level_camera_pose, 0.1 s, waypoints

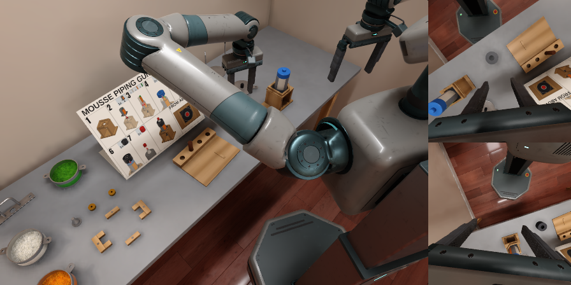R 434 590 737, 0 100 0, -96 0 -29, 128. L 78 695 771, 1 100 0, -93 1 -36, 63. Base. Camera 888, -2 79 61, 100 3 0
R608648434500600500404500471128 L520674443501600500407501464063 B500500500

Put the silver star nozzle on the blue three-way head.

L491679422501600500409500459060
